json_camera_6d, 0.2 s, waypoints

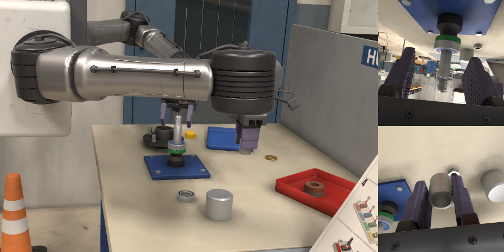R 132 35 1134, -5 96 28, 22 28 -93, 28. L -35 -17 1343, -12 88 -46, 99 8 -10, 60. Base. Camera 471, 6 -96 -28
{"right": {"position": [0.132, 0.035, 1.134], "rotation": [0.974, -0.014, 0.228, 0.223, 0.283, -0.933], "gripper": 0.028}, "left": {"position": [-0.035, -0.017, 1.343], "rotation": [0.051, 0.464, 0.884, 0.992, 0.082, -0.100], "gripper": 0.060}, "base": [0.000, 0.000, 0.000]}

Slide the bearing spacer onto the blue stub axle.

{"right": {"position": [0.101, 0.004, 1.156], "rotation": [0.973, -0.012, 0.229, 0.223, 0.283, -0.933], "gripper": 0.000}, "left": {"position": [-0.043, -0.020, 1.364], "rotation": [0.249, 0.354, 0.901, 0.937, 0.147, -0.317], "gripper": 0.074}, "base": [0.000, 0.000, 0.000]}
